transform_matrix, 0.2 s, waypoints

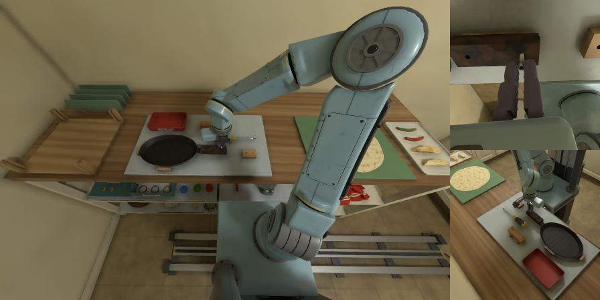R 376 200 89, 0 1 -100, 16 -99 -1, 8. Camera 11 185 590, 55 0 -83, 1 -100 0
matrix: 0.987 0.161 0.001 0.376 0.161 -0.987 0.005 0.200 0.002 -0.005 -1.000 0.089; gripper: 0.008

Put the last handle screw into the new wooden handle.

matrix: 1.000 -0.013 0.002 0.383 -0.013 -1.000 0.005 0.201 0.002 -0.005 -1.000 0.103; gripper: 0.001
